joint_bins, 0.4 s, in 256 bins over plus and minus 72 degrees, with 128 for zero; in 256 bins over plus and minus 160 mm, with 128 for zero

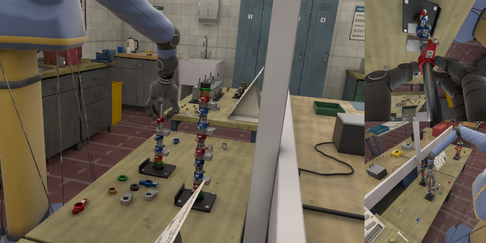R joints 85 64 -116 112 -46 10 -36, 593 -307 250, -7 47 -88, -98 13 15, 19, tips 0 -22 176, 15 24 178, -15 15 176. Torso joints 911. Base. Camera 651 -1614 602, 2 96 -28, 100 -1 6

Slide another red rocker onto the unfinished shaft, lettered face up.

124 126 128 125 131 127 126 6 128 128 128 128 128 128 128 128 128 128 128 128 128
